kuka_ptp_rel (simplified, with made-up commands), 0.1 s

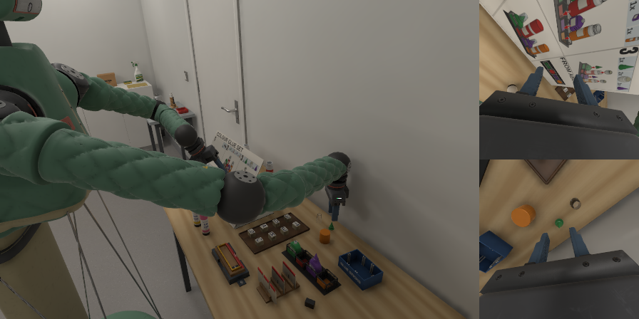R joints 71 17 -87 55 -104 77 -126, 976 -76 71, 0 0 -100, 24 97 0, 40. L joints 47 54 -73 137 -150 83 143, 582 169 181, 50 -7 -86, 77 -41 48, 60. Torso joints 810. Base. Camera 500 -892 756, 15 89 -44, 98 -20 -7

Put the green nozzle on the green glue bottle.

R: PTP_REL {A1 -0.22, A2 -0.30, A3 -0.07, A4 -0.55, A5 -0.07, A6 -0.28, A7 -0.21}
